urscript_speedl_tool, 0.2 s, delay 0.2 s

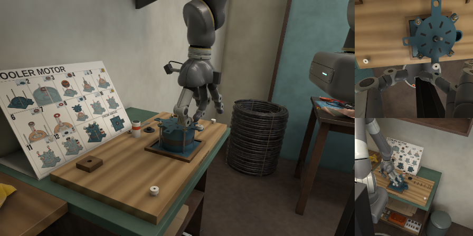R 56 228 615, -2 100 2, 55 -1 83, 23, tips 0 -25 158, 30 119 162, 0 22 160, -30 124 157. Camera 379, 2 34 94, 100 -6 0

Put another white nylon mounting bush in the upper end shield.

speedl(in_tool([-0.014, -0.267, 0.023, 0.01, -0.01, -0.24]), a=5)
rq_move(216)
set_thumb([0.000, 0.000, 0.000])
set_index([0.000, -0.006, 0.005])
set_middle([0.000, 0.000, 0.000])
set_ring([0.000, 0.000, 0.000])
